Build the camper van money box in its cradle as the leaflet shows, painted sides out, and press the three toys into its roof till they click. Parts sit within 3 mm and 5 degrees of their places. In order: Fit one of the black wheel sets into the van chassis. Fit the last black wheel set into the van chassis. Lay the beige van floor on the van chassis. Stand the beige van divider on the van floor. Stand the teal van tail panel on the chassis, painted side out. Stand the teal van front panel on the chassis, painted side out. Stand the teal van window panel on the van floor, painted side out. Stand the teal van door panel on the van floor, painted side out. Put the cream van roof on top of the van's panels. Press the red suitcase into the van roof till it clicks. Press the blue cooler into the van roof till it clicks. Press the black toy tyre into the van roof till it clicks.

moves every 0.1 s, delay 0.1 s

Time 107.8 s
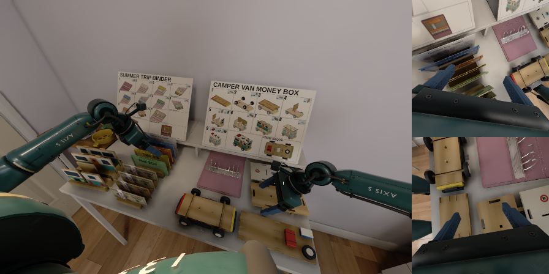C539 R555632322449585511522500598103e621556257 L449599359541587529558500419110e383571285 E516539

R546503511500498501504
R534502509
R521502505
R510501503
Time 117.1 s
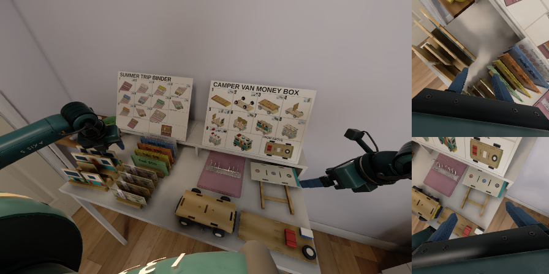C539 R586597320481587546593501537110e632539229 L407601357485591539593499538054e374558273 E516539

L480501497499481500500
L480501497499481500495
R500500500 L481501496499482500500
L480501497499482500494
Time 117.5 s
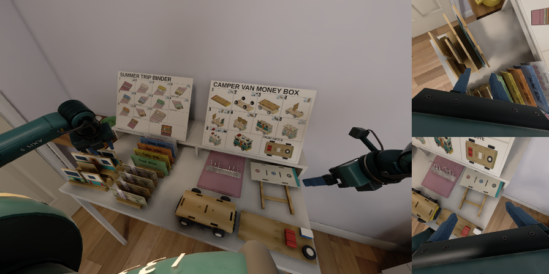C539 R586597320481587546593501537110e632539229 L397601355474592531576499565039e374558274 E516539

L480501497499481500500
L481500497499481499494
L481500496499482499500
L481501496500482500495
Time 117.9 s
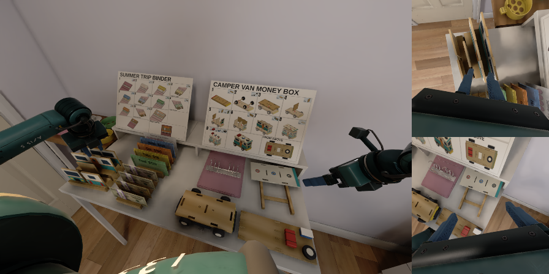C539 R586597320481587546593501537110e632539229 L389602354468593521554499584027e374558274 E516539

L481501496500481500500
L482501496499481499494
L483502497499482499500
L485504497499483500500
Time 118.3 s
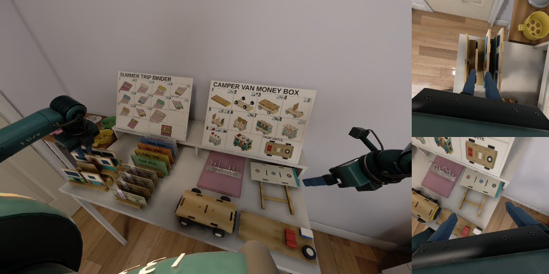C539 R586597320481587546593501537110e632539229 L381603352465593511528500596020e375559276 E516539

L488510497500487500500
L492516498500493500500
L496515499
L499510500
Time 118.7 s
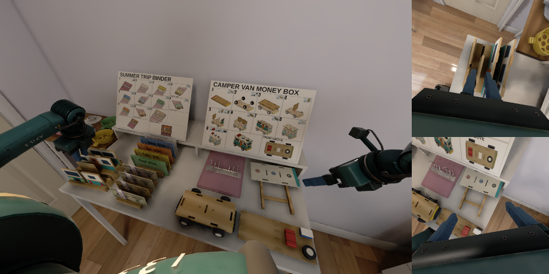C539 R586597320481587546593501537110e633539229 L378608351465593507519500598020e376562276 E516539

L500505500
L500502500
hold
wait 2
L498509501501501499500
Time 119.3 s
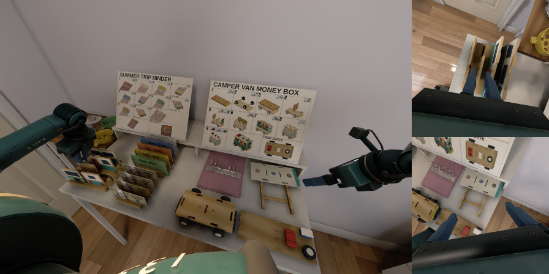C539 R586597320481587546593501537110e632539229 L378609351465593507519500598020e376562276 E516539

L496518502501503499500
L496522501
L496522501
L496518501
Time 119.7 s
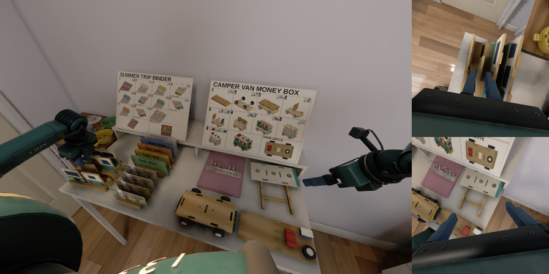C539 R586597320481587546593501537110e632539229 L377617352466594508522499598020e376565275 E516539

L497513501
L498507501
hold
L500500500
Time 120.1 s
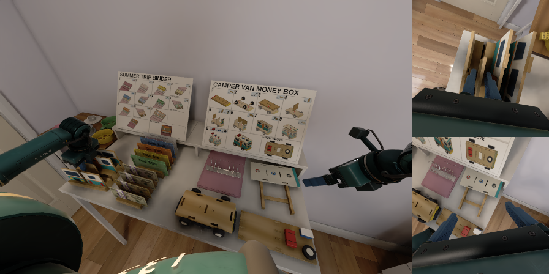C539 R586597320481587546593501537110e632539229 L375622352466593509522499598020e377567275 E516539

L500500500500500500480
hold
hold
hold
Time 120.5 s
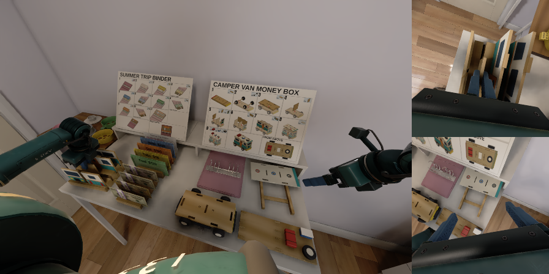C539 R586597320481587546593501537110e632539229 L375622352466593509522499598006e377567275 E516539

hold
hold
L500484500e498495499
L500466500e496487500
L500456500
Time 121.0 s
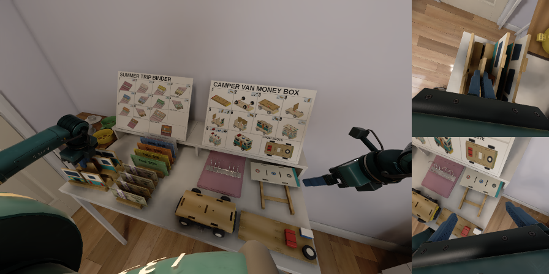C539 R586597320481587546593500537110e632539229 L375615352466593509522499598005e376564275 E516539

L502456500
L512465497500504500500
L523476494500509500500
L535488491500513500500
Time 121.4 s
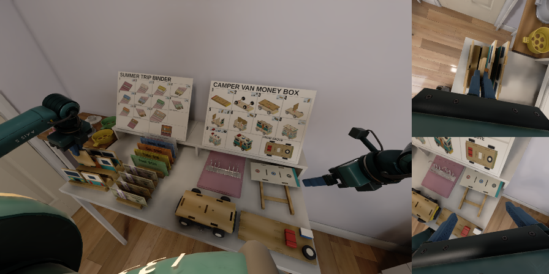C539 R586597320481587546593501537110e632539229 L382599351466593512531499595005e374558275 E516539

L543497488500516499500
L547501487499518499500e498494498
L548501486499518500500e498485503
L548500486499518500500e499484506
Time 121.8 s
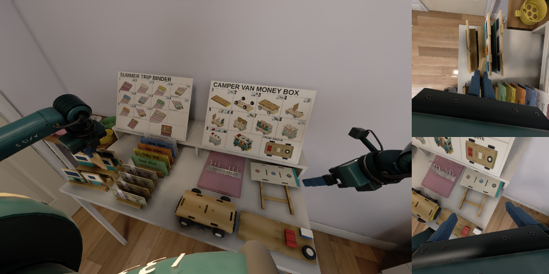C539 R586597320481587546593500537110e632539229 L400598345469593520552499585005e373555274 E516539

L548501486499518499500e502495508
L547501487500518499500
L548501488500518499500
L549501487499518499500e514529518
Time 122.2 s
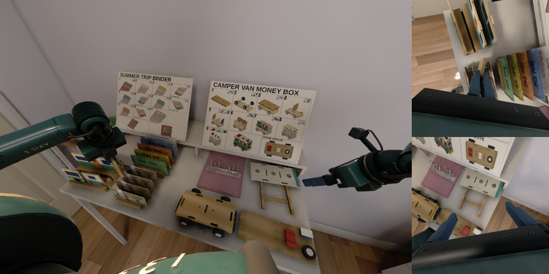C539 R586597320481587546593500537110e633539229 L424598339477593528576499565005e376560279 E516539

L548500487499518499500e515517521
L548500487500519500500e516511523
L548500487500518500500e518508526
L548501486500518499500e520505527
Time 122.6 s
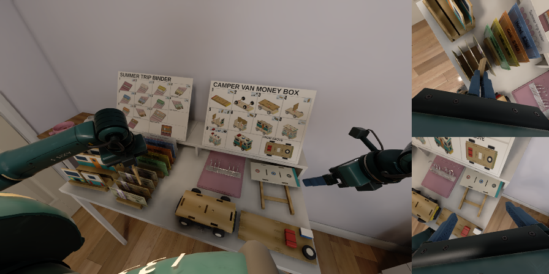C539 R586597320481587546593500537110e632539229 L446598333485593533591500542005e384566289 E516539

L549501486499518499500e523504529
L548501486499518500500e527502531
L548500486500518500500e529498532
L548500486500518499500e531495531
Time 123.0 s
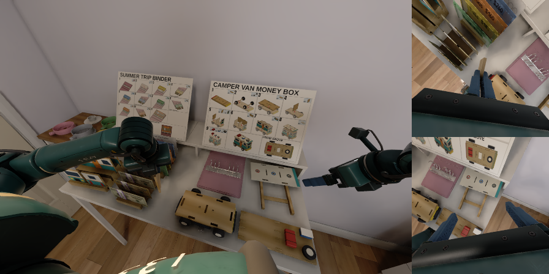C539 R586597320481587546593500537110e632539229 L464598327493593536598500519005e395567303 E516539

L549500485499518499500e533491531
L548500486499518499500e536486529
L548500486500518500500e538480529
L547501486500518500500e541486524
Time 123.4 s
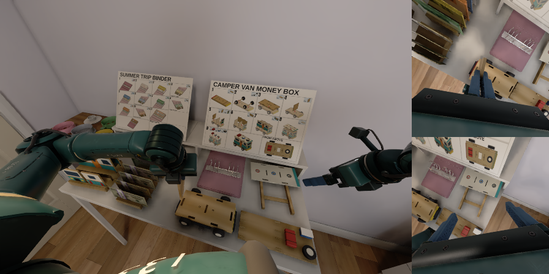C539 R586597320481587546593500537110e632539229 L486598321503593536600500491005e411561316 E516539

L545503486500517499500e540497517
L532513490499512499500e527506508
L518523494500507500500
L507531498
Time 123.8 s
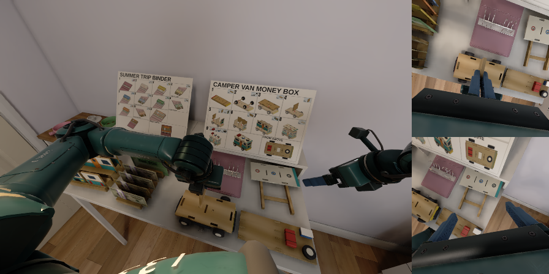C539 R586597320481587546593501537110e632539229 L501605316509593535596501472005e424562321 E516539

L501533499
L499526500
L499516500
L500507500
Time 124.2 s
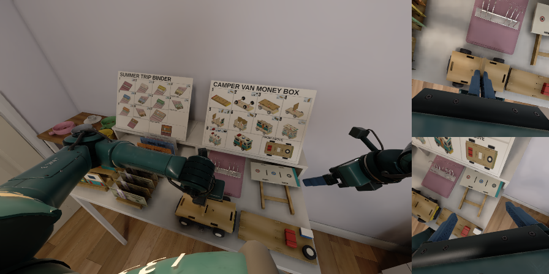C539 R586597320481587546593501537110e632539229 L501615316510593535596500472005e423568319 E516539

hold
hold
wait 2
L500500499500501499500
L501502497500503499500
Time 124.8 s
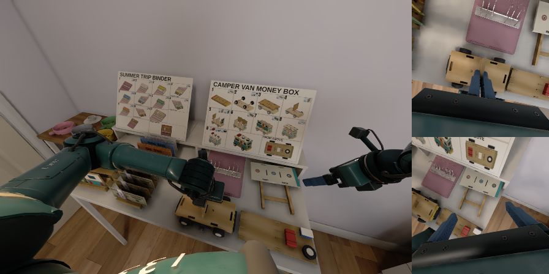C539 R586597320481587546593501537110e632539229 L501615316510593534596500472005e423568319 E516539

L501504497501503499500
L500505499
L500506499
L500506500
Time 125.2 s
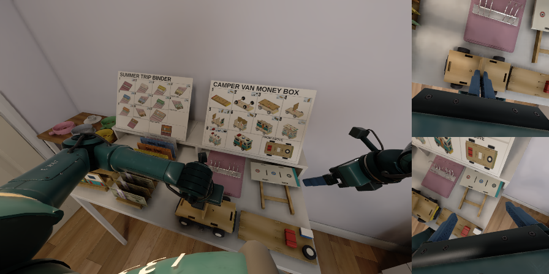C539 R586597320481587546593501537110e632539229 L501617315512593535595499469005e422569318 E516539

L500505500
L500505500
L500506500
L500500500
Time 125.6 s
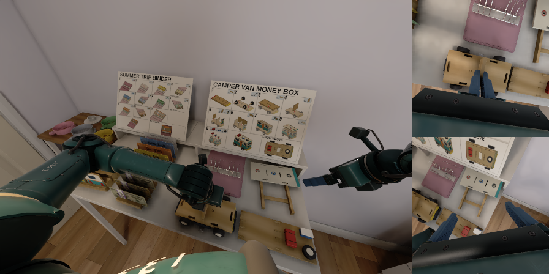C539 R586597320481587546593500537110e632539229 L501618315512593535595499469005e422570318 E516539

hold
hold
hold
hold
hold
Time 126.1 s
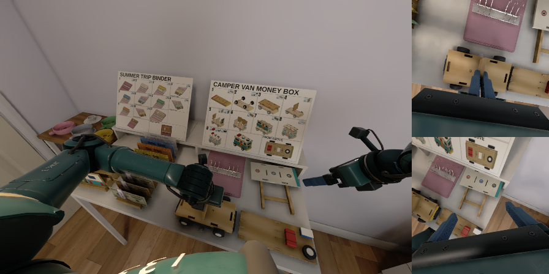C539 R586597320481587546593501537110e632539229 L501618315512593535595499469005e422570318 E516539

L500500500500500500511
hold
hold
hold
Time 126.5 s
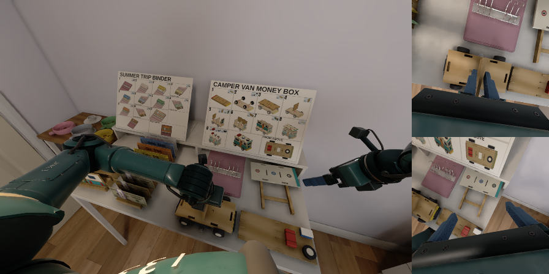C539 R586597320481587546593501537110e632539229 L501618315512593535595499469016e422570318 E516539

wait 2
L498485495
L495471492499499500500
L483476497498494500500
L469488504497488501500
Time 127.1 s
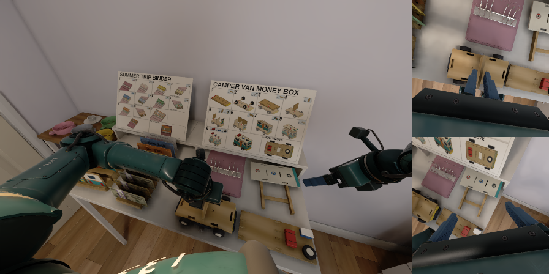C539 R586597320481587546593501537110e632539229 L497610313511593534596499473016e420567319 E516539

L460497508496484501500
L457501510496482500500
L457502510496481500500
L456502511496481501500
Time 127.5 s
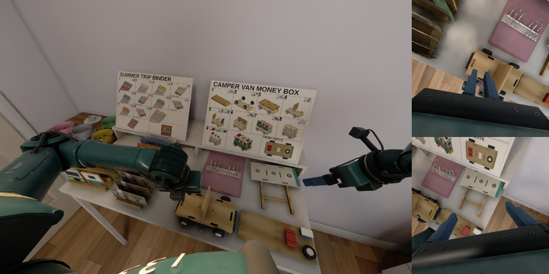C539 R586597320481587546593501537110e632539229 L477610318501596530600498502016e403563311 E516539

L456503511496482501500e464485476
L456503511496482500500e467482474
L457502511496482500500
L457502511496482499500
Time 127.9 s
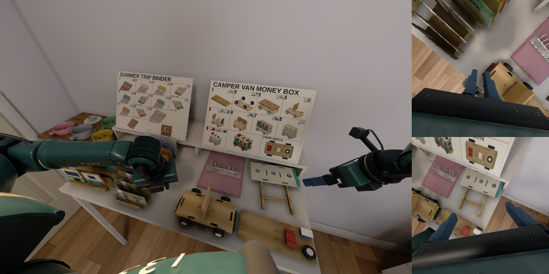C539 R586597320481587546593501537110e632539229 L460611322495597524597499526016e388557299 E516539

L457502510497482499500
L458502510497481499500
L459502510496482498500
L458502511496482498500
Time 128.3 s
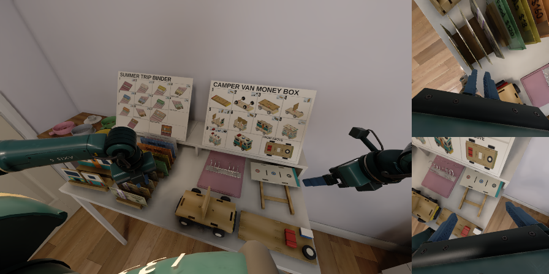C539 R586597320481587546593501537110e632539229 L439612328492599515584499555016e378550286 E516539

L458502511497482498500
L458502510497482498500
L458502510497482498500
L458502511498482498503
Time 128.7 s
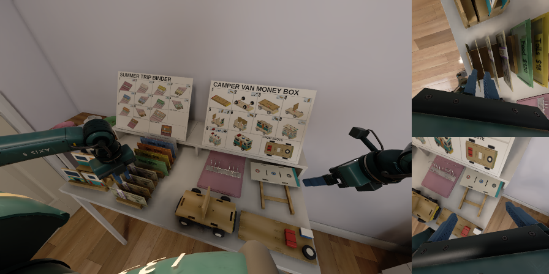C539 R586597320481587546593501537110e632539229 L423613332492599508568499573016e373544276 E516539

L458502511498482497500
L459502511498482497500
L459502511498482497500
L458502511498481497500
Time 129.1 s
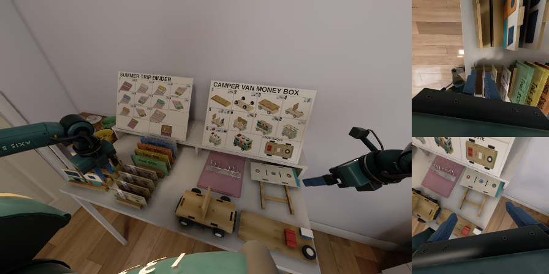C539 R586597320481587546593501537110e632539229 L404614337496600503545499589019e371541271 E516539

L459502511499482497500
L461502511499483497500
L472501508499488498500
L483501505499493499500
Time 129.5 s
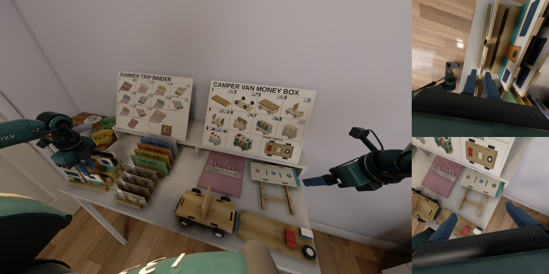C539 R586597320481587546593501537110e633539229 L388615342500600500521500598019e371540270 E516539

L493500502500497500500
L498500501
hold
L500500500500500500500
hold
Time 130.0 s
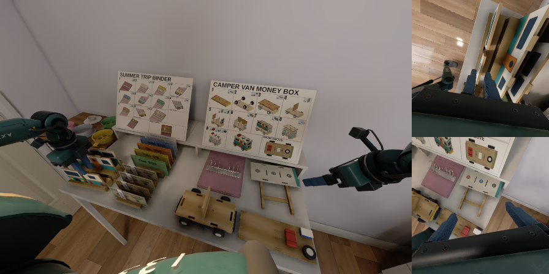C539 R586597320481587546593501537110e632539229 L386615342500600500520500598019e371540271 E516539

hold
L501511500501501500500
L502522500501503500500
L501523500
L501517500
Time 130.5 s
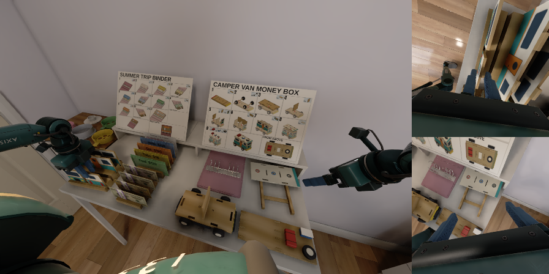C539 R586597320481587546593501537110e632539229 L387623342501600501522499598019e372541272 E516539

L501510500
hold
hold
L500500500500500500481
hold
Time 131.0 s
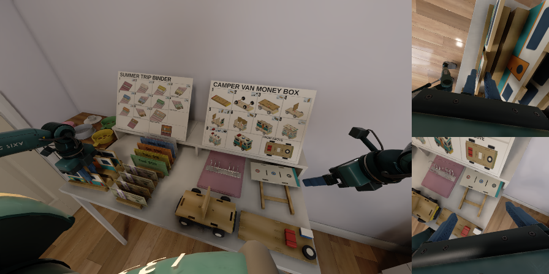C539 R586597320481587546593501537110e632539229 L387624342501600501522499598019e372542273 E516539

hold
hold
hold
hold
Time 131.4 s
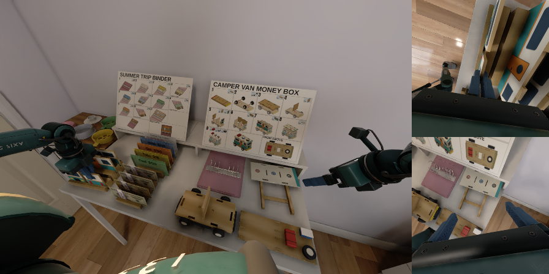C539 R586597320481587546593501537110e632539229 L387624342501600501522499598005e372542273 E516539

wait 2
L500483500
L500466500
L500457500
L502456500500501499500
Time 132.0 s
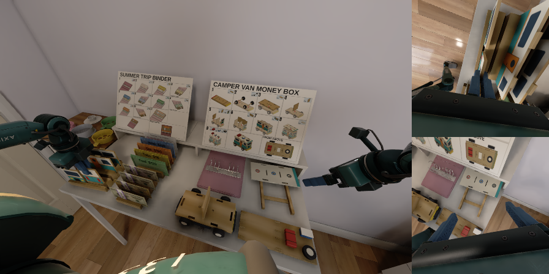C539 R586597320481587546593501537110e632539229 L387610342500600501522499597005e371540270 E516539

L510464498500505499500e497499494
L519475496500510500500
L528486494500514500500
L534495493499517500500
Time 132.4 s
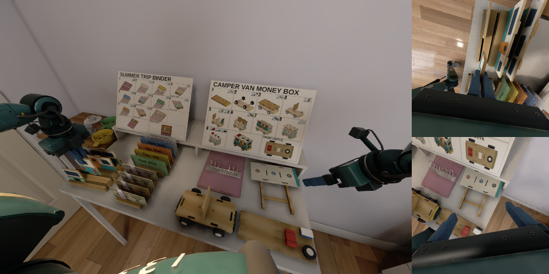C539 R586597320481587546593501537110e632539229 L396600340501600501538499592005e370539268 E516539

L536498492499518500500
L537498492499519499500
L537498492500519499500
L536498492500518500500
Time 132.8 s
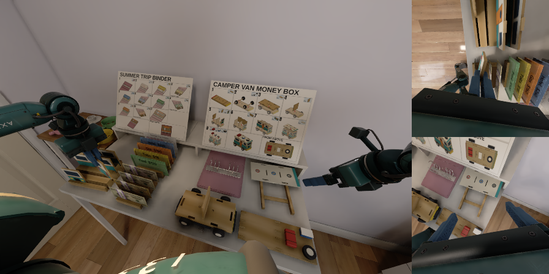C539 R586597320481587546593500537110e632539229 L410599337501600501560499580005e371540272 E516539

L537497492500518500500
L536497492499518499500
L537498491499519499500
L537498492500519500500
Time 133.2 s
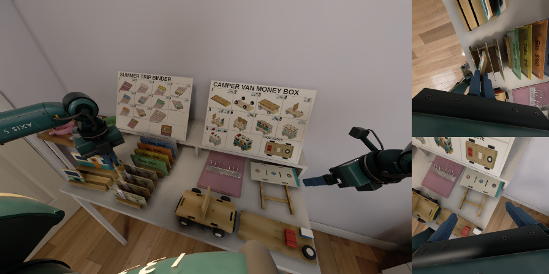C539 R586597320481587546593500537110e632539229 L427598333501600500580499560005e374544278 E516539

L536497492500518500500
L536497492500518500500
L537498492499519499500
L537498492499519499500e516506526
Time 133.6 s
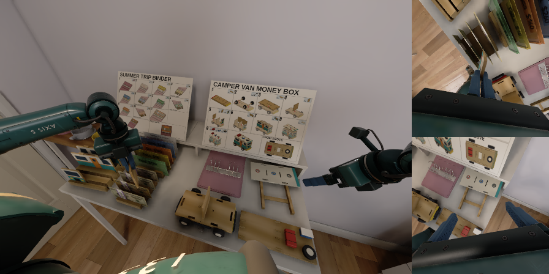C539 R586597320481587546593500537110e632539229 L443597329500600500594500535005e379548289 E516539

L536498492500518500500e518507526
L536497491500518500500e521508527
L536498491500518499500
L536497492500518500500
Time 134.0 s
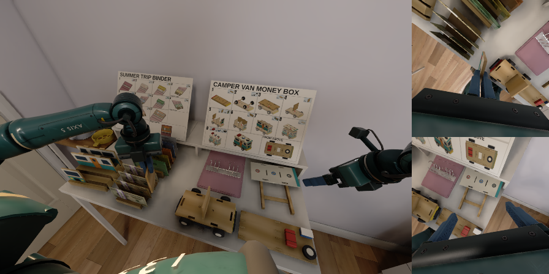C539 R586597320481587546593500537110e632539229 L461595325500600500600500504005e388551300 E516539

L536497492500519500500
L535498492500518500500
L533502493499517500500
L528507494500515499500
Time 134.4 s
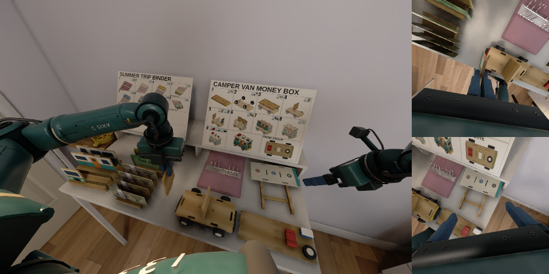C539 R586597320481587546593500537110e632539229 L474595322499600499598500480005e401555312 E516539

L517518496500509499500
L506530498
L501536499
L500536499
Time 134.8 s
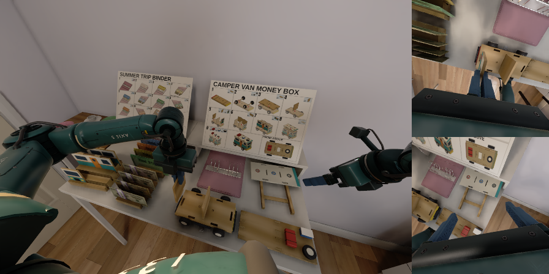C539 R586597320481587546593500537110e633539229 L479608321500600499596500472005e404560312 E516539

L500526500
L499515500
L499507500
hold
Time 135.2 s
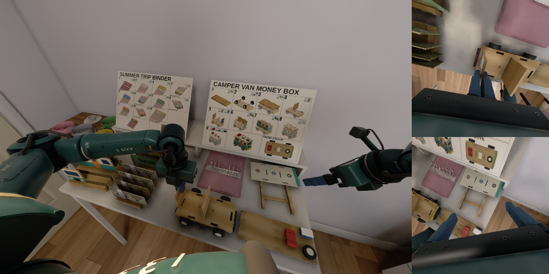C539 R586597320481587546593501537110e632539229 L479615321500600499596499473005e404563311 E516539

hold
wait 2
L500501500501501500500
L500503500502503500500
L500505500502503500500
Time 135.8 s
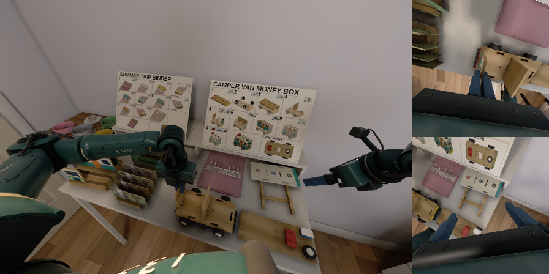C539 R586597320481587546593501537110e632539229 L479616321500600501595500470005e404564311 E516539

L500506500501502499500
L500506500
L500506500500500500500
L500506500
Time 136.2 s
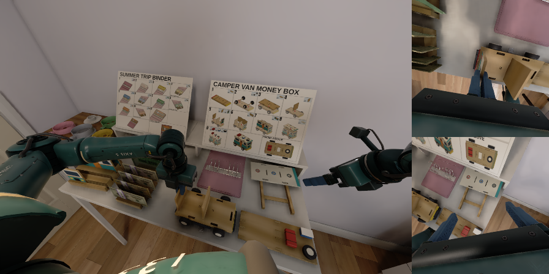C539 R586597320481587546593501537110e632539229 L479618321501600502595500469005e403565310 E516539

L500505500
L500500500
hold
hold
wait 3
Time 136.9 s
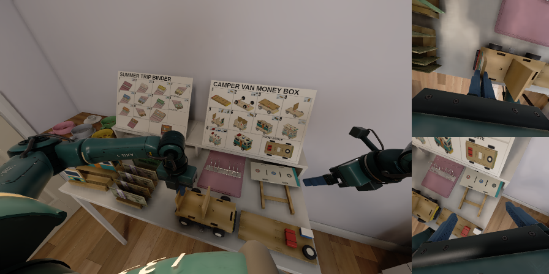C539 R586597320481587546593501537110e632539229 L479618321501600502595500469005e403565310 E516539

L500500500500500500511
hold
hold
hold
hold
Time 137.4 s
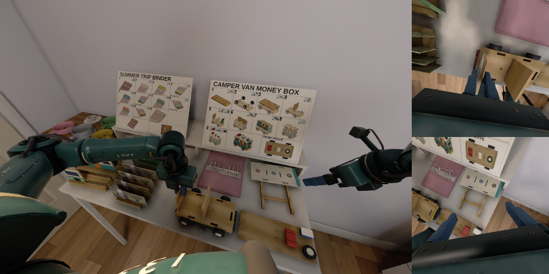C539 R586597320481587546593501537110e632539229 L479618321501600502595500469016e403565310 E516539

hold
L500484500
L497470501500501500500
L483474504500506500500
L466487507500513500500
